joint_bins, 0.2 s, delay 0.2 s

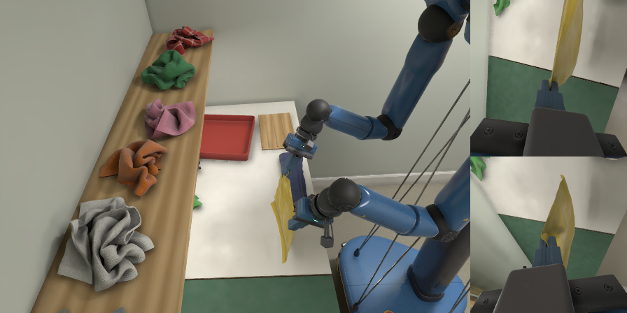R joints -18 7 117 11 -91 106, 531 -27 1033, 46 34 -82, -87 0 -48, 2. L joints 5 6 121 17 -98 -92, 533 188 1035, 47 -25 -85, -87 0 -49, 2. Torso joints 758. Base. Camera 630 775 1855, 6 -73 -68, -100 -1 -8

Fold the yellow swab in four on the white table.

120 113 145 124 123 135 0 127 111 147 124 124 130 0 128 128 128 128
